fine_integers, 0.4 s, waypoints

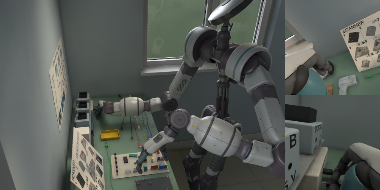R 557 -719 740, 29 -43 -85, -45 -85 27, 0, tips 24 44 133, 27 71 136, 9 56 78. L 605 273 1052, 0 0 -100, -100 0 0, 119, tips 21 14 152, 30 -130 154, 6 -130 154. Base. Camera 1069 1058 1911, -40 -78 -49, -89 46 1
55740,-71910,74017,26521,-5613,5496,0,2435,4408,13290,2695,7127,13555,891,5620,7827,60457,27339,105198,-22215,22212,4,11900,2138,1350,15194,2993,-12959,15360,581,-13010,15448,0,0,0

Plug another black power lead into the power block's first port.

56657,-72164,74120,26520,-5601,5506,0,2468,5130,12974,2819,6337,13136,893,5618,7842,60415,27337,105175,-22216,22215,1,11900,2133,1347,15195,2996,-12955,15362,581,-13006,15449,-1,0,1
